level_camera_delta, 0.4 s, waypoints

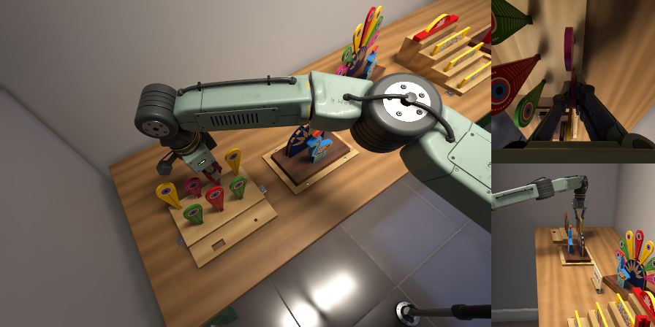R -127 508 319, 17 98 11, -54 0 84, 6. Base. Camera 602, -8 83 56, 100 9 0

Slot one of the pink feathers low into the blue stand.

R519377514491500514494 B500500500
